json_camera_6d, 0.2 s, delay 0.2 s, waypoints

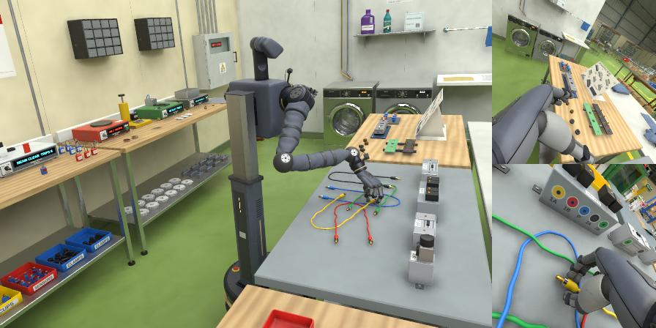R 561 161 1732, 4 96 28, 70 18 -70, 22, tips 15 28 124, 24 65 125, 6 65 125, -10 40 66, -21 39 60. L 394 -405 2266, 87 46 -17, -36 35 -87, 96, tips 15 12 123, 21 -106 124, 4 -106 125, -13 -107 122, -28 -104 102. Base. Camera 778, -8 -94 -33
{"right": {"position": [0.561, 0.161, 1.732], "rotation": [0.718, -0.220, 0.661, 0.695, 0.177, -0.697], "gripper": 0.022, "thumb": [0.015, 0.028, 0.124], "index": [0.024, 0.065, 0.125], "middle": [0.006, 0.065, 0.125], "ring": [-0.010, 0.040, 0.066], "little": [-0.021, 0.039, 0.060]}, "left": {"position": [0.394, -0.405, 2.266], "rotation": [0.337, -0.815, -0.470, -0.356, 0.352, -0.866], "gripper": 0.096, "thumb": [0.015, 0.012, 0.123], "index": [0.021, -0.106, 0.124], "middle": [0.004, -0.106, 0.125], "ring": [-0.013, -0.107, 0.122], "little": [-0.028, -0.104, 0.102]}, "base": [0.000, 0.000, 0.000]}

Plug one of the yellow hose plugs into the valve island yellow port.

{"right": {"position": [0.561, 0.162, 1.732], "rotation": [0.718, -0.222, 0.660, 0.695, 0.177, -0.696], "gripper": 0.014, "thumb": [0.015, 0.032, 0.124], "index": [0.024, 0.061, 0.125], "middle": [0.006, 0.061, 0.125], "ring": [-0.010, 0.040, 0.066], "little": [-0.021, 0.039, 0.060]}, "left": {"position": [0.394, -0.405, 2.266], "rotation": [0.337, -0.815, -0.471, -0.356, 0.352, -0.865], "gripper": 0.096, "thumb": [0.015, 0.012, 0.123], "index": [0.021, -0.106, 0.124], "middle": [0.004, -0.106, 0.125], "ring": [-0.013, -0.107, 0.122], "little": [-0.028, -0.104, 0.102]}, "base": [0.000, 0.000, 0.000]}
